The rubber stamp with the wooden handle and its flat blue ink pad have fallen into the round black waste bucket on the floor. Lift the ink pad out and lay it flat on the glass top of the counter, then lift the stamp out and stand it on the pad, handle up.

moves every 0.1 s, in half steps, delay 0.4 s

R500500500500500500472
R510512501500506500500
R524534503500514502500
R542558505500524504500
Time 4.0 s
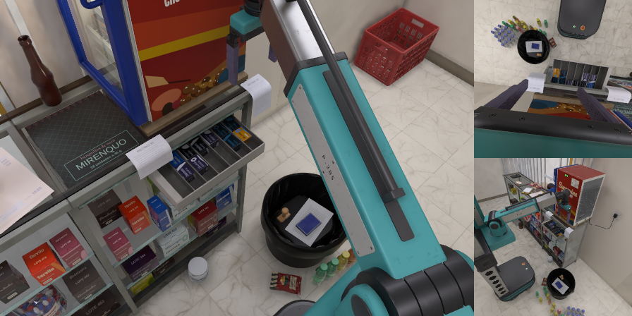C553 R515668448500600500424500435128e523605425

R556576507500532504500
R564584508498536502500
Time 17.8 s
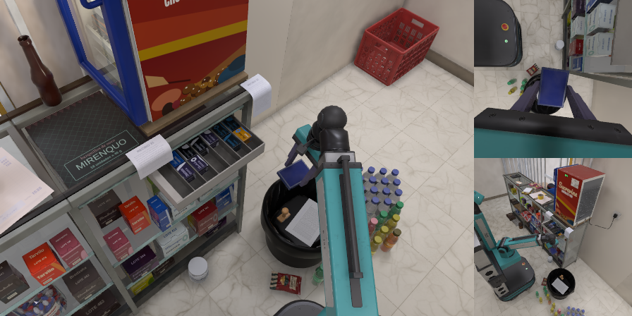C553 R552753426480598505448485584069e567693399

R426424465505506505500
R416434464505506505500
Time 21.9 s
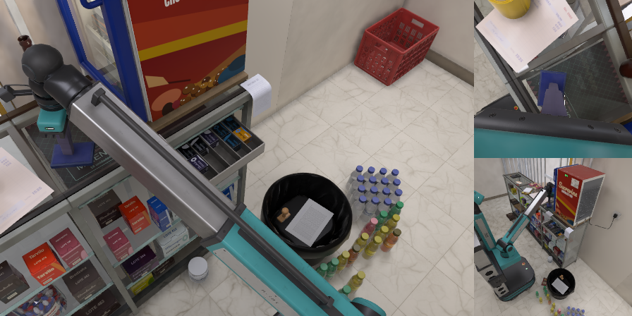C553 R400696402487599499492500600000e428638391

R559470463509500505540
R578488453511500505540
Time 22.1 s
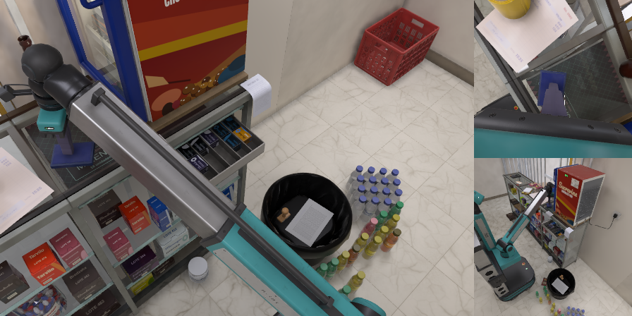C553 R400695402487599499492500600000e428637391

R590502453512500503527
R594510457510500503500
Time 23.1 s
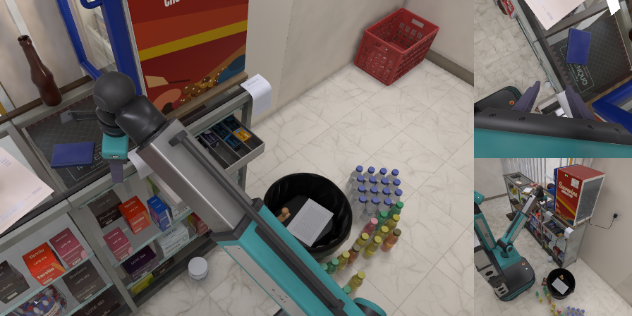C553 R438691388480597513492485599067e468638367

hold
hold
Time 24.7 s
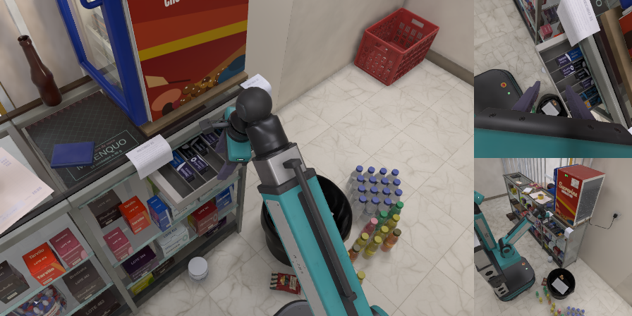C553 R497709403475596516492481598067e524657375

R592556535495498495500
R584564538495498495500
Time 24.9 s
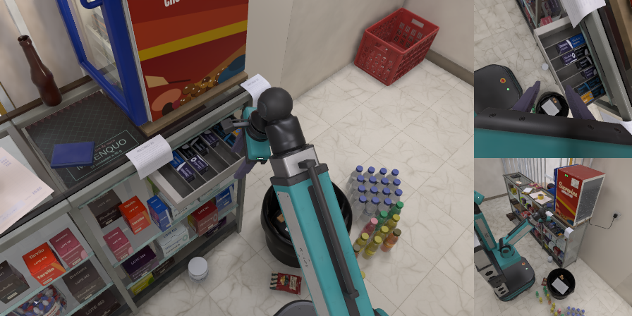C553 R508713406475596515491482598067e534661378

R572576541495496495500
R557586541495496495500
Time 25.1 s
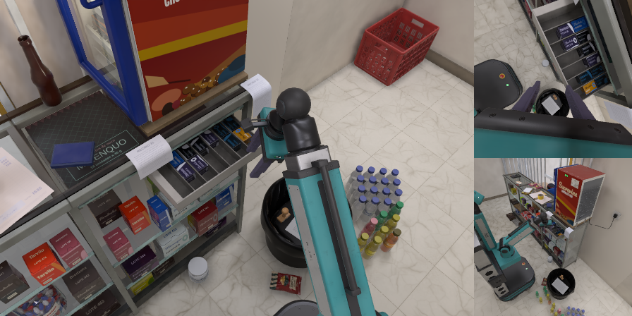C553 R519717410475596514491484598067e543665381

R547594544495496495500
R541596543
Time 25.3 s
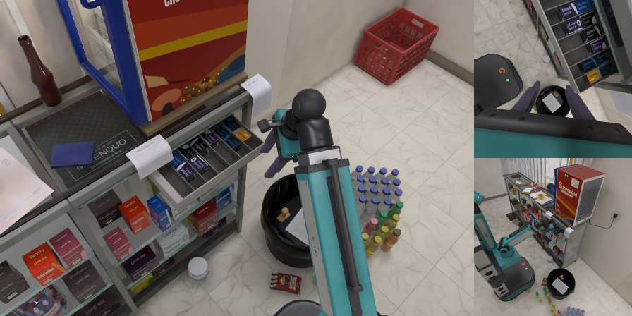C553 R529723414476596511489486598067e550670385

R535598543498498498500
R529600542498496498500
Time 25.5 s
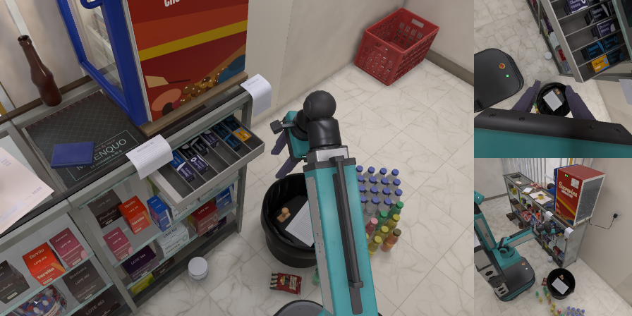C553 R537731418476597509488488599067e556676390

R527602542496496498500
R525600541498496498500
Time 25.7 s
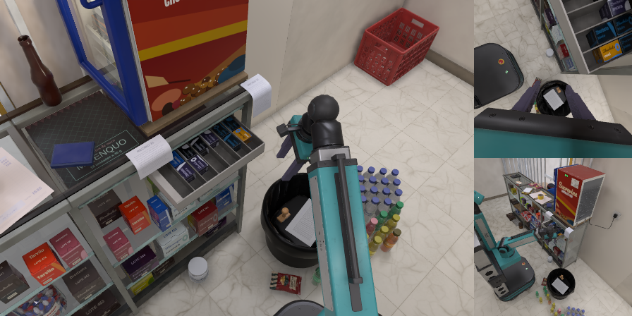C553 R542741423477597506486491599067e560684396

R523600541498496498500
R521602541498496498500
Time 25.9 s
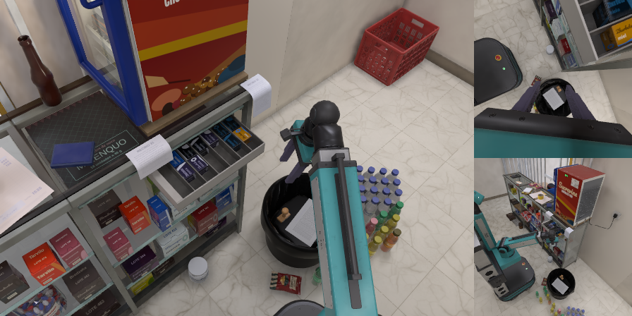C553 R546752427478597505485492599067e563692400

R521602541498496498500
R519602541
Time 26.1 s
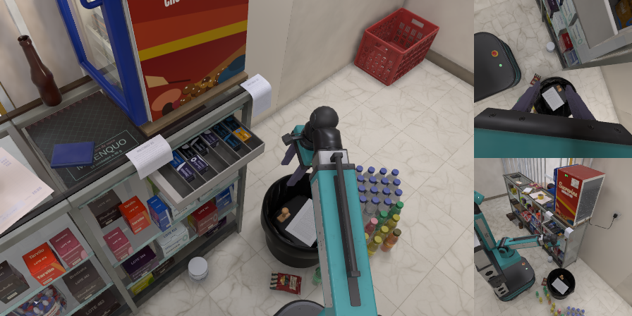C553 R549763432478598503483494598067e565701405

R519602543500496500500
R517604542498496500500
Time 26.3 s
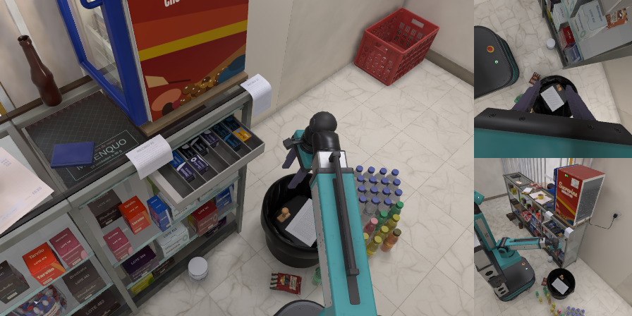C553 R552774436479598501482495598067e567710410

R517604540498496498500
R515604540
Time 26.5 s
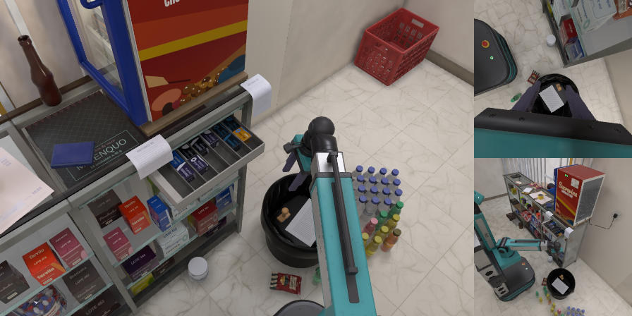C553 R554785440479598500480496598067e568719415

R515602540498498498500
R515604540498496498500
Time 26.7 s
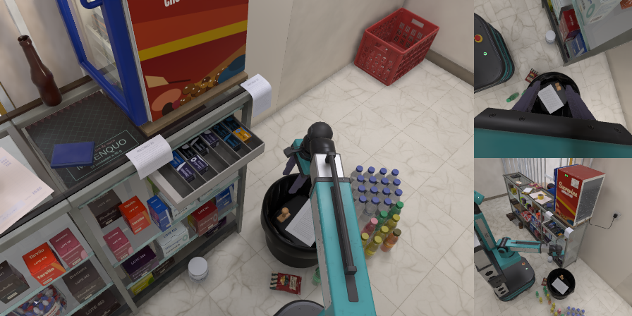C553 R556797445479598499479496598067e570728420

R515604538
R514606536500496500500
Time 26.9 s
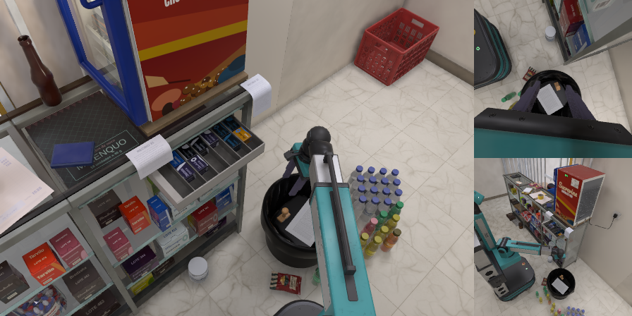C553 R558808449479598498477497597067e571738426

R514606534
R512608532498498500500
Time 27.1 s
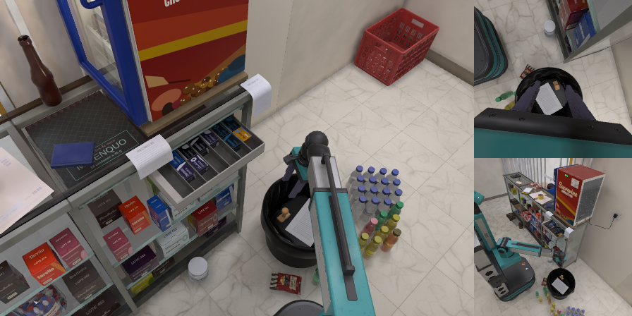C553 R559819454480598497476498597067e572747431

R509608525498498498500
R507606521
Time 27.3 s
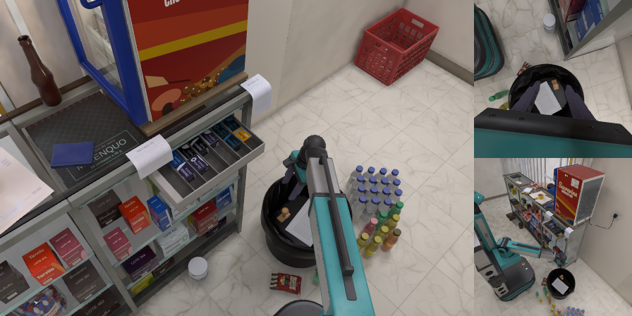C553 R561831458480598496475499597067e574757436

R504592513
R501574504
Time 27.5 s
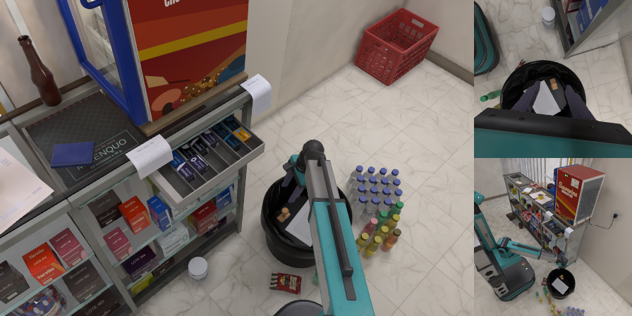C553 R562842462480598495474499596067e575767441

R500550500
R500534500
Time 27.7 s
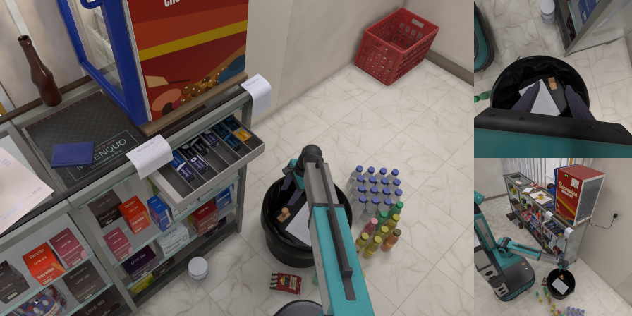C553 R563854465480598494473500596067e576778445

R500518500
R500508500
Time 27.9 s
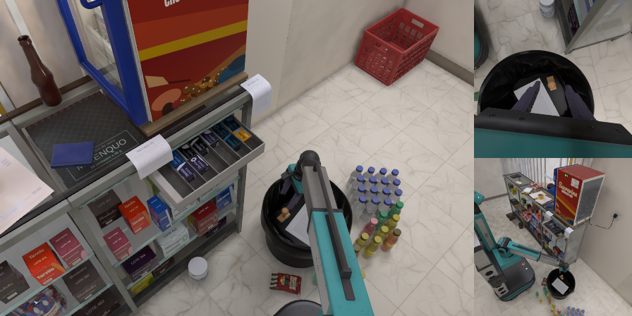C553 R564865466481598494473500596067e576787447

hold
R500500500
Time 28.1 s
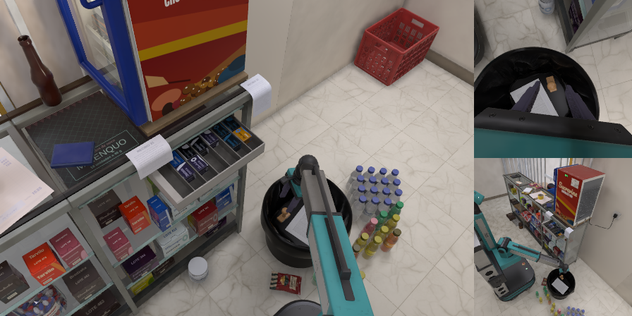C553 R564871466481598494473500596067e576792447

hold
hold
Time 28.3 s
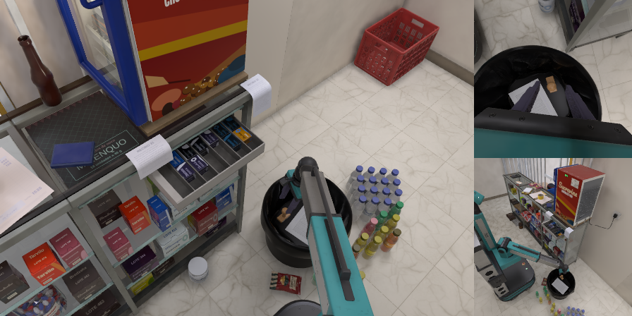C553 R564873466481598494473500596067e576794447

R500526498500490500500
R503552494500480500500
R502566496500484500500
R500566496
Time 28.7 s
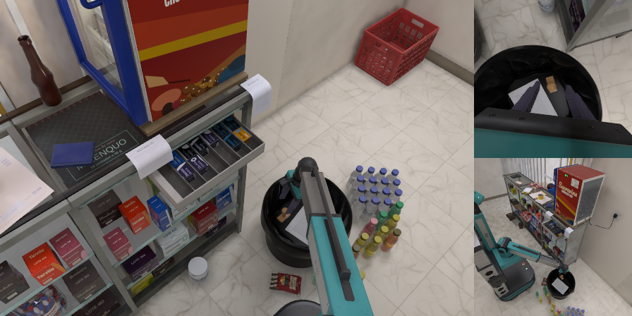C553 R564873466481598495473500596067e576794447

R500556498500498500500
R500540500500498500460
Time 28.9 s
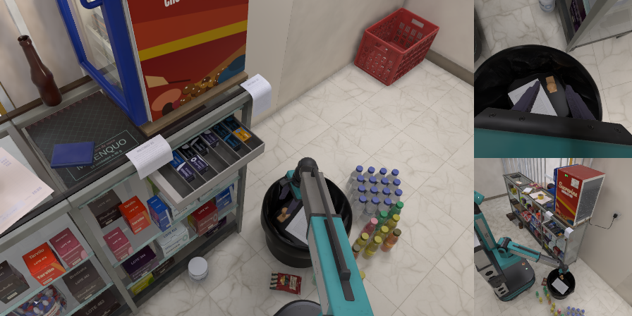C553 R564875466481598494470500595067e576796447

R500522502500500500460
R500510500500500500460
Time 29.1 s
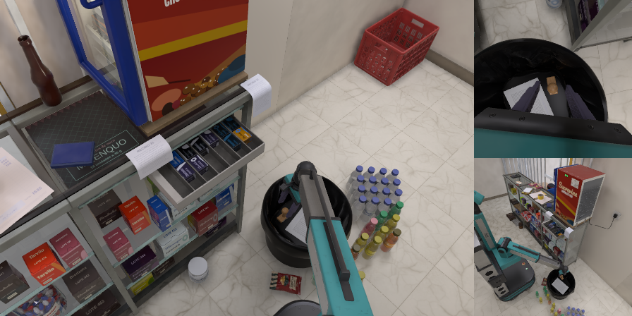C553 R564882465482598493464500593067e576803448

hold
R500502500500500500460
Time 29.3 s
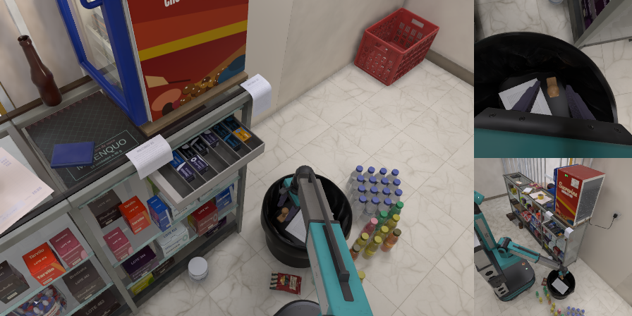C553 R564889465482598492463500593067e576808448

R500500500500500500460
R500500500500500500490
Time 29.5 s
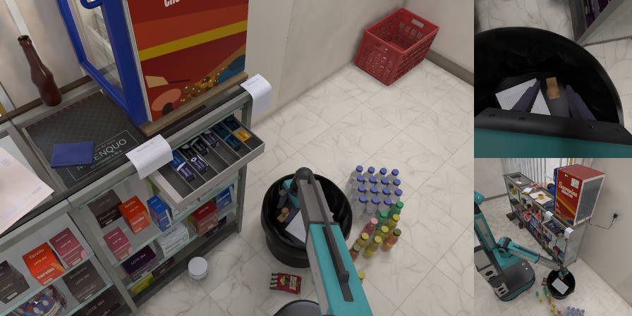C553 R564891465482598492463500593067e576811449

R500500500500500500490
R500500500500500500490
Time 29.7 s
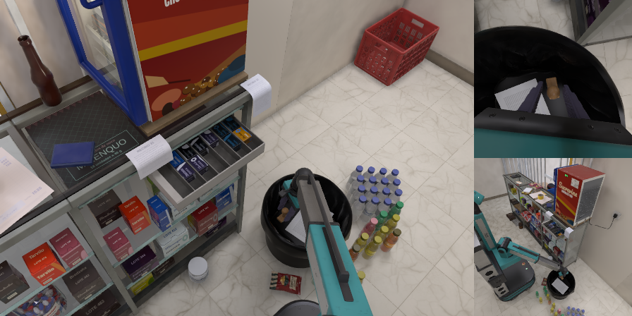C553 R564892465482598492463500593042e576811449

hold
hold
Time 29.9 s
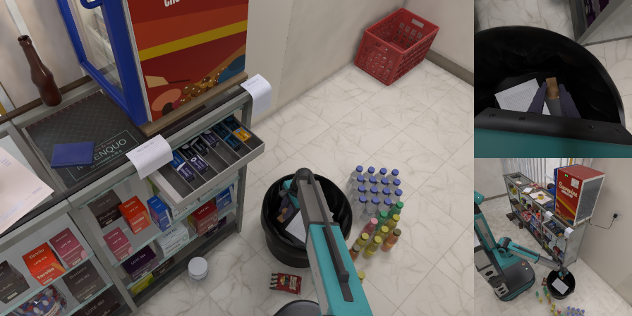C553 R564892465482598492463500593030e576811449

R500482500
R500458500
R500428500
R500406500
R499396496
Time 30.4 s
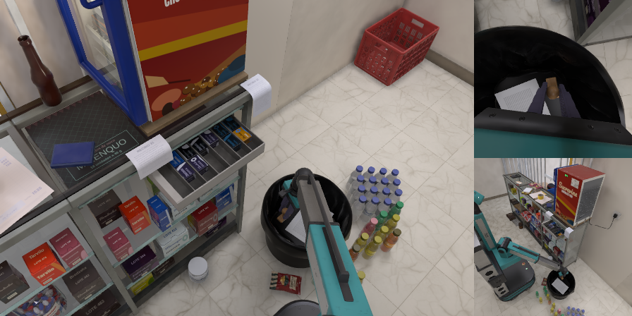C553 R564892465482598492463500593030e576811449

R497396492500502500500
R494398485
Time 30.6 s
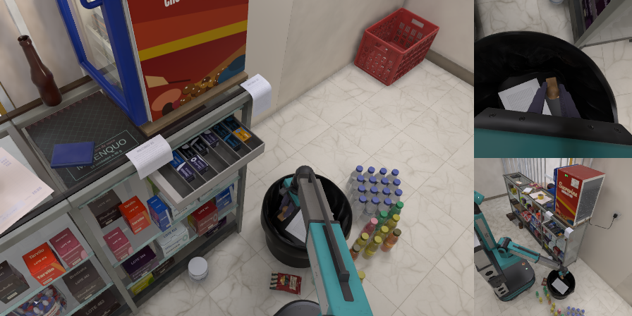C553 R564886465482598492463500593030e576808448

R490398481502502502500
R489400476502504502500
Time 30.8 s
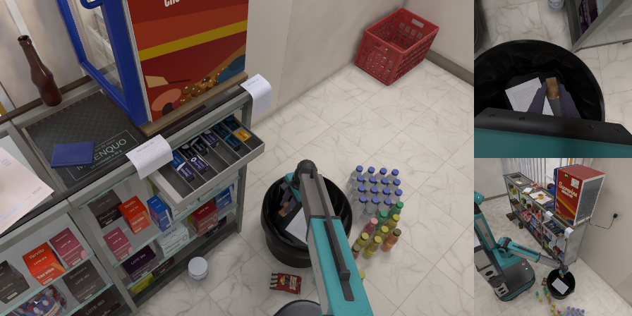C553 R564875465482598493463500593030e576799448

R487402472
R486404470500504502500
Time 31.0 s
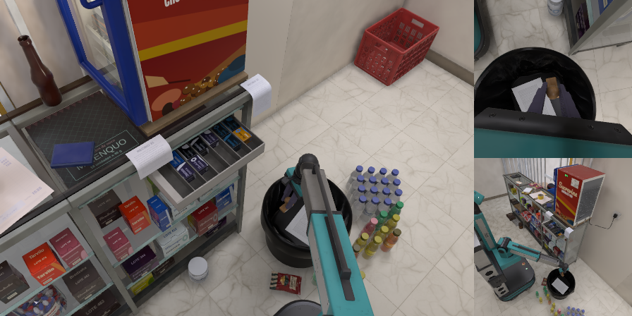C553 R564864464482598493463500593030e576789446

R486402468502504502500
R484402466502504502500
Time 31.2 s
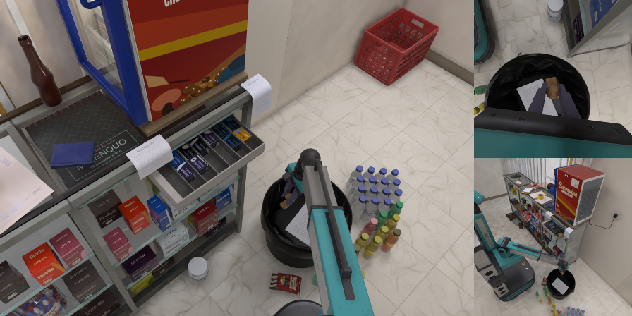C553 R563853462481598494464499593030e575779443

R484406468502504502500
R485420472
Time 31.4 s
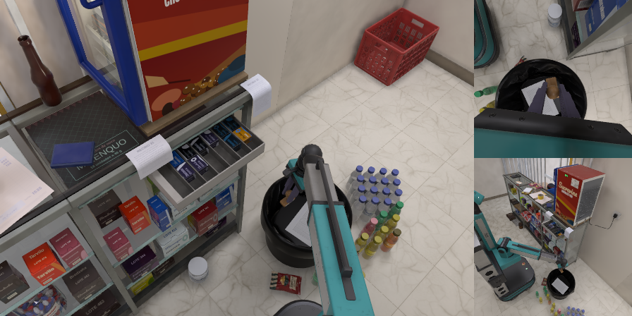C553 R561842459481598495465498594030e574769439

R489436476500502502500
R492464487
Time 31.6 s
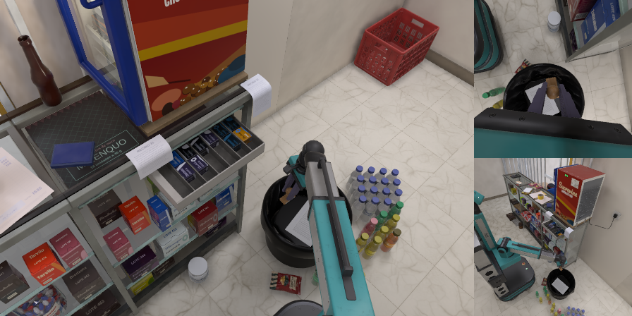C553 R560832455480598496467497594030e573760435

R497488496
hold
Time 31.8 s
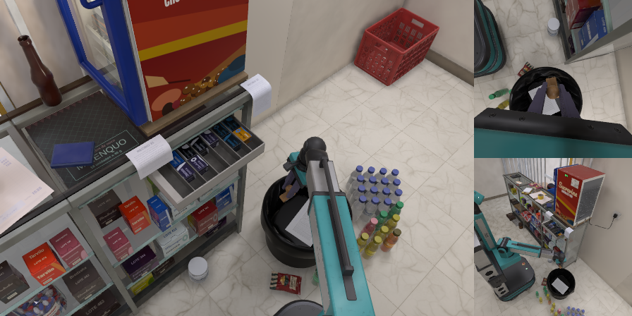C553 R558822452479598497468496595030e572751430

hold
R493468489502502500500
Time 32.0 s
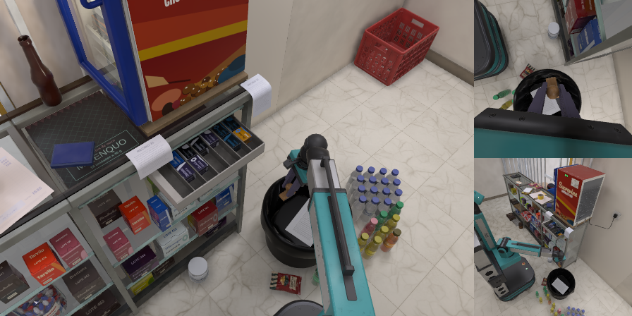C553 R557816449479598497469496595030e571745427

R489436476502504500500
R484412468502504502500
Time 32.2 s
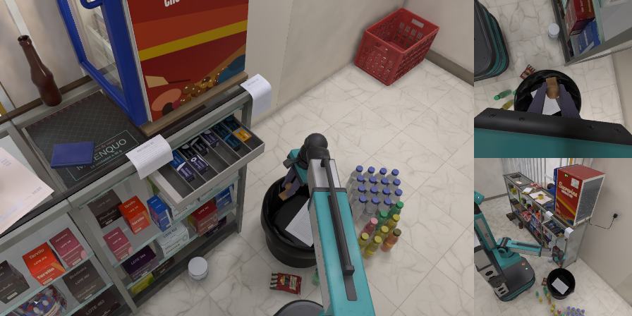C553 R557815449479598497469496595030e571744426

R480402463502504502500
R477396461502504502500
